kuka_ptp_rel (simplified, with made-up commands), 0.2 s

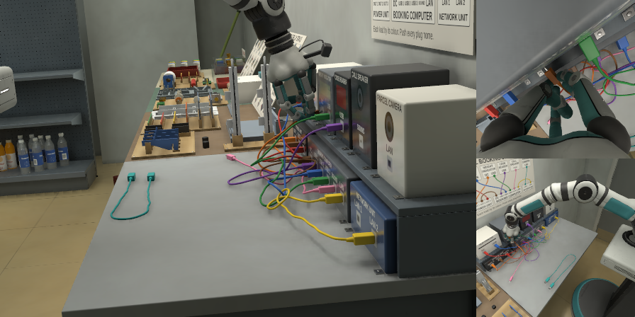R joints -28 59 61 -13 43 -145, 755 335 136, 33 1 -94, -94 -2 -33, 30, tips 0 28 100, 12 -1 148, 12 17 147, -12 17 147, -12 0 148. Torso joints 710. Base. Camera 547 -1089 379, 3 97 -23, 100 -5 -7

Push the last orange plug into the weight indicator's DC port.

PTP_REL {A1 -0.67, A2 -2.22, A3 4.47, A4 -5.03, A5 -4.93, A6 4.87}
GRIP(30.0)
